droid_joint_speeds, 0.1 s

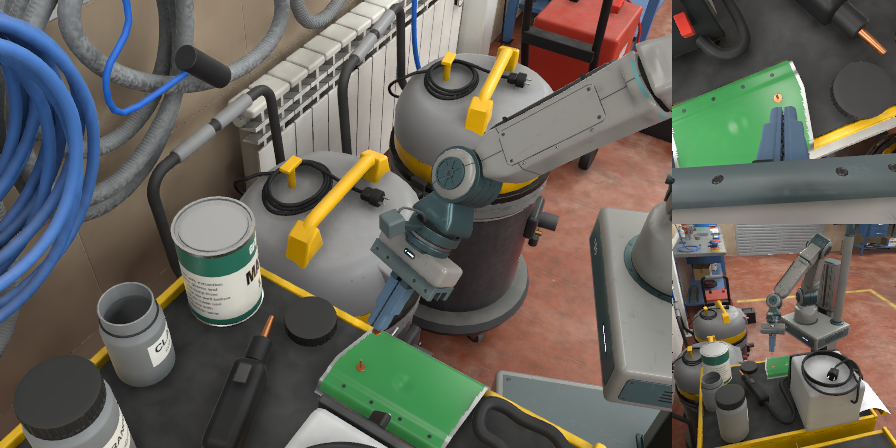R joints -71 25 -55 122 83 35 86, 511 267 1017, 38 44 -81, 75 -66 0, 1. Torso joints 532. Camera 463 828 1760, 13 -69 -71, -98 -19 0

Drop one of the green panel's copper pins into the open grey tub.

[0.01, -0.01, 0.00, -0.03, -0.05, 0.01, 0.04, 1.00, 0.088]
